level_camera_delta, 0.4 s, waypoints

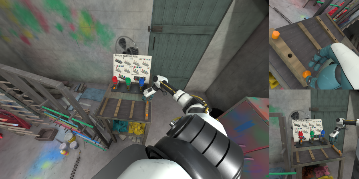R 115 663 511, 0 100 1, -97 1 -23, 18, tips 15 30 124, 24 64 125, 6 63 125, -10 40 66, -21 39 59. Base. Head -40 45. Camera 1538, 0 71 70, 100 0 0

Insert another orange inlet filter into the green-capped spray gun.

R501500499499500500501t500500500r500500500l500500500
